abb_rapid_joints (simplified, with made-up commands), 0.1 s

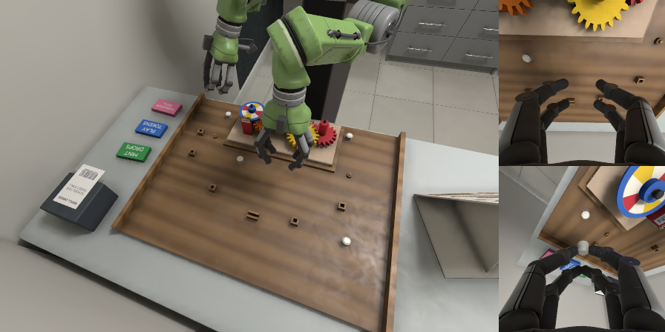R joints -17 -57 67 110 27 -136 16, 350 -217 136, 29 -32 -90, 74 67 0, 13, tips 18 -12 146, 18 17 146, -18 5 147, -18 -6 147. L joints -23 -9 64 62 125 135 61, 519 36 122, 21 0 -98, 0 100 0, 40, tips 19 28 147, 18 -28 147, -18 -28 147, -18 28 147. Torso joints 709. Base. Camera 838 122 596, -48 -26 -84, -35 93 -9
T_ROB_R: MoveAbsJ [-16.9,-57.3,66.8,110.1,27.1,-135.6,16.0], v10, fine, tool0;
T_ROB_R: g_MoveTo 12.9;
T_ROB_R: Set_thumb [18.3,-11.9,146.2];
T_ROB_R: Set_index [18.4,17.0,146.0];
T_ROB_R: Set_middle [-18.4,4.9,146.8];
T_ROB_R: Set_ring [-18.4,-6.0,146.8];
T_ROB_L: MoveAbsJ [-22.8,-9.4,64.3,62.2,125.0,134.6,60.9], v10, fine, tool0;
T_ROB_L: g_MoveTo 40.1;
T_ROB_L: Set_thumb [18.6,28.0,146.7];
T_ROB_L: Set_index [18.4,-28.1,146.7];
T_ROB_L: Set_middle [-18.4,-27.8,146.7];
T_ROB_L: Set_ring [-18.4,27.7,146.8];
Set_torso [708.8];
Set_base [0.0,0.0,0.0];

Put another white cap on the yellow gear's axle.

T_ROB_R: MoveAbsJ [-22.3,-55.9,65.6,113.1,29.1,-133.5,2.4], v300, fine, tool0;
T_ROB_R: g_MoveTo 0.0;
T_ROB_R: Set_thumb [18.3,-3.2,142.9];
T_ROB_R: Set_index [18.4,4.9,141.6];
T_ROB_R: Set_middle [-18.4,-9.8,139.9];
T_ROB_R: Set_ring [-18.4,8.2,140.0];
T_ROB_L: MoveAbsJ [-13.9,-5.3,58.0,61.6,131.7,126.6,58.0], v400, fine, tool0;
T_ROB_L: Set_thumb [18.6,27.8,146.7];
T_ROB_L: Set_index [18.4,-28.9,146.7];
T_ROB_L: Set_middle [-18.4,-27.4,145.9];
T_ROB_L: Set_ring [-18.4,27.3,146.6];
Set_base [-0.1,0.1,0.0];
